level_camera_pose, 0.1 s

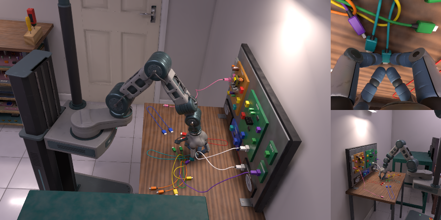R 265 1045 980, 25 96 9, 42 -19 89, 17, tips 0 -22 156, 23 0 156, 0 14 152, -13 0 153. Base. Camera 1068, 6 62 78, 100 -9 0
R566761495525596509542481589017t500500500i500500500m500500500r500500500 B500500500

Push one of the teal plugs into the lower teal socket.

R570761499524596512531481593015t500503499i493500497m500502501r498500501
